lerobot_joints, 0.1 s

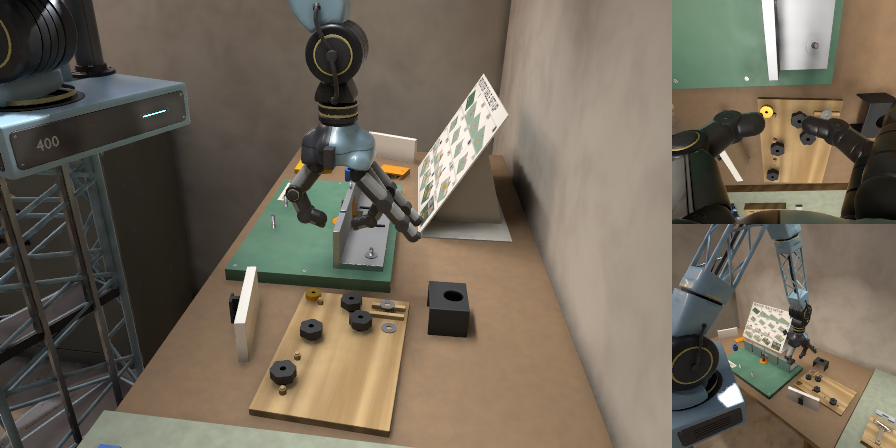R joints -21 33 0 127 0 21 4, 534 189 131, 0 0 -100, 95 30 0, 40, tips 0 -33 158, 30 122 159, 0 30 160, -30 125 157. Torso joints 587. Base. Camera 943 -490 518, -47 77 -44, 86 52 -1
{"j1.pos": -21.2, "j2.pos": 32.7, "j3.pos": 0.4, "j4.pos": 126.5, "j5.pos": 0.3, "j6.pos": 20.7, "j7.pos": 3.9, "grip.pos": 26, "thumb_x.pos": 0.0, "thumb_y.pos": -32.9, "thumb_z.pos": 157.9, "index_x.pos": 30.3, "index_y.pos": 122.2, "index_z.pos": 159.3, "middle_x.pos": 0.0, "middle_y.pos": 30.0, "middle_z.pos": 159.7, "ring_x.pos": -30.3, "ring_y.pos": 124.6, "ring_z.pos": 157.1, "t1.pos": 586.7, "forward.pos": 0.0, "left.pos": 0.0, "turn_left.pos": 0.0}

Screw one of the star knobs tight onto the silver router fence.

{"j1.pos": -17.0, "j2.pos": 32.9, "j3.pos": -1.5, "j4.pos": 127.2, "j5.pos": 2.9, "j6.pos": 19.7, "j7.pos": 5.6, "grip.pos": 26, "thumb_x.pos": 0.0, "thumb_y.pos": -32.8, "thumb_z.pos": 158.0, "index_x.pos": 30.3, "index_y.pos": 124.6, "index_z.pos": 157.0, "middle_x.pos": 0.0, "middle_y.pos": 30.3, "middle_z.pos": 159.8, "ring_x.pos": -30.3, "ring_y.pos": 124.9, "ring_z.pos": 157.3, "t1.pos": 586.7, "forward.pos": -0.1, "left.pos": 0.0, "turn_left.pos": 0.0}
